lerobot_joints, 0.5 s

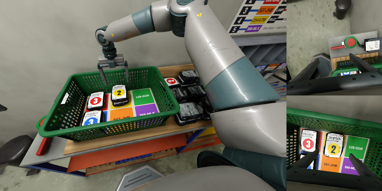R joints 116 9 -120 80 -59 72 65, 660 -17 209, 0 0 -100, -11 -99 0, 128. L joints 135 74 -114 119 -70 101 -52, 442 437 294, 0 0 -100, 99 -12 0, 128. Torso joints 628. Base. Head -18 46. Camera 132 -22 594, 66 -22 -72, -31 -95 0
{"right_j1.pos": 116.3, "right_j2.pos": 9.5, "right_j3.pos": -120.3, "right_j4.pos": 80.0, "right_j5.pos": -58.7, "right_j6.pos": 71.7, "right_j7.pos": 64.7, "right_grip.pos": 100, "left_j1.pos": 135.4, "left_j2.pos": 74.0, "left_j3.pos": -114.2, "left_j4.pos": 119.3, "left_j5.pos": -70.3, "left_j6.pos": 101.3, "left_j7.pos": -52.1, "left_grip.pos": 100, "t1.pos": 627.9, "forward.pos": 0.0, "left.pos": 0.0, "turn_left.pos": 0.0, "pan.pos": -18.3, "tilt.pos": 45.8}

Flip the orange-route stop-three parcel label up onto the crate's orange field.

{"right_j1.pos": 123.2, "right_j2.pos": 24.1, "right_j3.pos": -118.6, "right_j4.pos": 96.4, "right_j5.pos": -60.7, "right_j6.pos": 75.3, "right_j7.pos": 50.7, "right_grip.pos": 100, "left_j1.pos": 135.3, "left_j2.pos": 74.0, "left_j3.pos": -114.2, "left_j4.pos": 119.3, "left_j5.pos": -70.4, "left_j6.pos": 101.2, "left_j7.pos": -52.1, "left_grip.pos": 100, "t1.pos": 628.5, "forward.pos": 0.0, "left.pos": -0.1, "turn_left.pos": 0.0, "pan.pos": -18.1, "tilt.pos": 45.8}
